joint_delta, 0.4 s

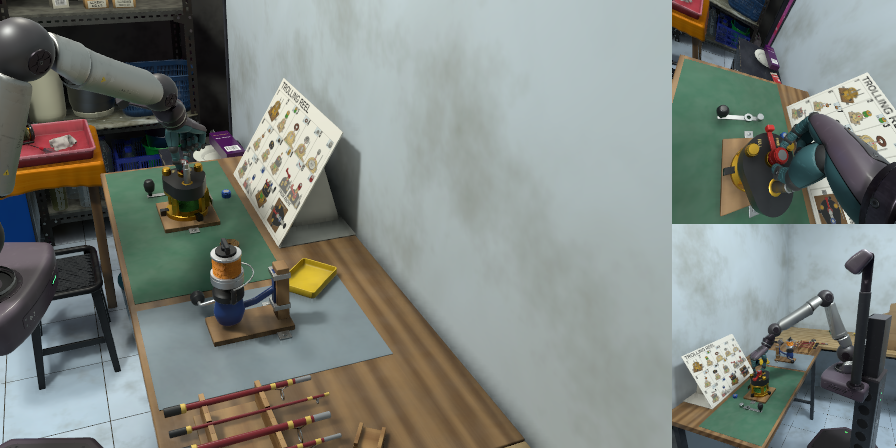R joints -17 24 39 98 1 28 -25, 366 434 145, -1 1 -100, 28 96 0, 15, tips 14 26 124, 15 66 126, 7 44 65, -10 42 57, -22 42 52. Torso joints 575. Base. Camera 639 -1053 794, 5 88 -48, 100 -5 3

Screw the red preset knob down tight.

R500500500500500500500491t484507500i515492500m500500503r500500502l501499502 B500500500
